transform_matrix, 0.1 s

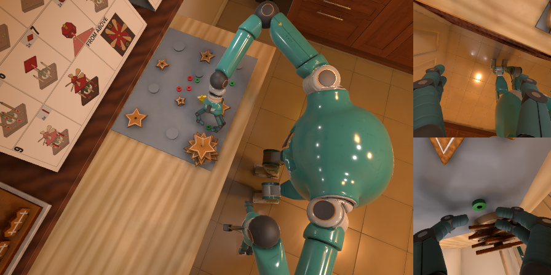R 483 -104 30, 12 57 -82, -89 42 16, 43, tips 0 -31 130, 12 29 131, -12 29 131. L 325 296 228, 0 1 -100, 0 -100 -1, 126, tips 0 75 145, 12 -74 147, -12 -74 147. Base. Camera 468 273 1058, 1 -31 -95, -100 -10 2
right matrix: -0.432 -0.895 0.115 0.483 -0.711 0.416 0.568 -0.104 -0.556 0.163 -0.815 0.030; gripper: 0.043; thumb: 0.000 -0.031 0.130; index: 0.012 0.029 0.131; middle: -0.012 0.029 0.131
left matrix: 1.000 0.000 0.005 0.325 0.000 -1.000 0.007 0.296 0.005 -0.007 -1.000 0.228; gripper: 0.126; thumb: 0.000 0.075 0.145; index: 0.012 -0.074 0.147; middle: -0.012 -0.074 0.147
base: 0.000 0.000 0.000

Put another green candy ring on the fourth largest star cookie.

right matrix: -0.424 -0.899 0.112 0.485 -0.714 0.408 0.569 -0.103 -0.557 0.161 -0.815 0.027; middle: -0.012 0.030 0.131
left matrix: 1.000 0.000 0.005 0.325 0.000 -1.000 0.006 0.296 0.005 -0.006 -1.000 0.229
